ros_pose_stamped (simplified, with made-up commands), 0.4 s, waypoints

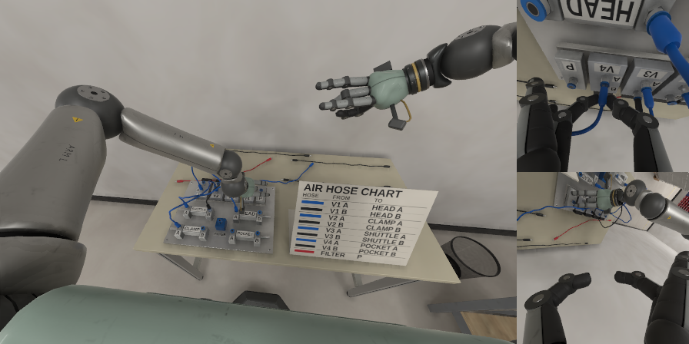R 559 -146 1315, 20 76 -62, -52 62 59, 31, tips 0 -25 129, 23 102 130, 0 23 130, -23 102 129. L 552 99 947, 54 -4 -84, -1 100 -6, 6, tips 0 12 144, 23 -89 140, 0 -11 146, -23 -79 145. Base. Head 6 49. Camera 132 6 1553, 65 7 -76, 10 -99 0
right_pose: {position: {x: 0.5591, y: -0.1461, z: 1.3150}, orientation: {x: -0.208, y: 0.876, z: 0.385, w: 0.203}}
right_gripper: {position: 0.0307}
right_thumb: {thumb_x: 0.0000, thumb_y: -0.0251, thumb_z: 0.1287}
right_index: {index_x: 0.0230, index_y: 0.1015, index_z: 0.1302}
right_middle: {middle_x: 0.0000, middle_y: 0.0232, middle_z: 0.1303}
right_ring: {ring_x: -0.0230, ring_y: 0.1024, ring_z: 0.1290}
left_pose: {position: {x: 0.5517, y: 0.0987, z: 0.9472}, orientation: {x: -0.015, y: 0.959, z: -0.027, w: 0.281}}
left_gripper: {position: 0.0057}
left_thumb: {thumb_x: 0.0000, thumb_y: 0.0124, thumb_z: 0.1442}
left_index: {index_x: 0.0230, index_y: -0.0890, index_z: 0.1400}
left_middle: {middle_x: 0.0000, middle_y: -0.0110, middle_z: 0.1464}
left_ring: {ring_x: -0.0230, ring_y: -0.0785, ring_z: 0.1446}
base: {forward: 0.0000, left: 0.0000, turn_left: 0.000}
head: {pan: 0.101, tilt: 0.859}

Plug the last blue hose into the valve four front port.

right_pose: {position: {x: 0.5595, y: -0.1458, z: 1.3148}, orientation: {x: -0.208, y: 0.876, z: 0.385, w: 0.203}}
right_gripper: {position: 0.0311}
right_thumb: {thumb_x: 0.0000, thumb_y: -0.0250, thumb_z: 0.1288}
right_index: {index_x: 0.0230, index_y: 0.1028, index_z: 0.1290}
right_middle: {middle_x: 0.0000, middle_y: 0.0238, middle_z: 0.1303}
right_ring: {ring_x: -0.0230, ring_y: 0.1019, ring_z: 0.1291}
left_pose: {position: {x: 0.5514, y: 0.0995, z: 0.9340}, orientation: {x: -0.015, y: 0.959, z: -0.027, w: 0.280}}
left_gripper: {position: 0.0000}
left_thumb: {thumb_x: 0.0000, thumb_y: -0.0121, thumb_z: 0.1309}
left_index: {index_x: 0.0230, index_y: -0.0889, index_z: 0.1400}
left_middle: {middle_x: 0.0000, middle_y: 0.0271, middle_z: 0.1213}
left_ring: {ring_x: -0.0230, ring_y: -0.0775, ring_z: 0.1447}
base: {forward: -0.0001, left: 0.0000, turn_left: 0.000}
head: {pan: 0.102, tilt: 0.856}
